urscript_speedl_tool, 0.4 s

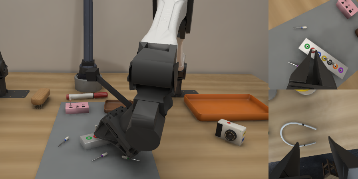R -401 217 464, -3 100 0, 100 3 8, 75. L -66 308 522, -48 81 34, 58 0 82, 10. Camera 344, 2 36 93, 100 -5 0

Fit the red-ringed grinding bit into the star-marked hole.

speedl(in_tool([0.000, 0.000, 0.000, 0.00, 0.00, 0.00]), a=5) # right
rq_move(0) # right
speedl(in_tool([0.000, -0.005, -0.004, 0.01, 0.00, 0.01]), a=5) # left
rq_move(220) # left
